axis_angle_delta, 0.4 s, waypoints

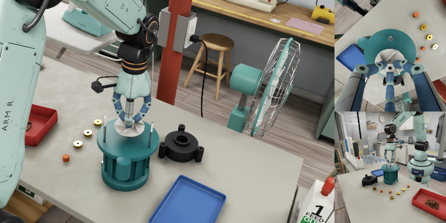R 408 -172 203, 1 0 -100, 100 1 1, 18, tips 0 -17 147, 15 8 146, -15 8 146. Base. Camera -286 -227 733, 82 -4 -58, 4 -99 13

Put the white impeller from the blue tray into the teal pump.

position: 0.0 0.0 -0.9; gripper: 0.3; thumb: 0.0 0.9 -0.4; index: -1.0 -0.7 -0.6; middle: 1.1 -0.7 -0.6
base: 0.0 0.0 0.0
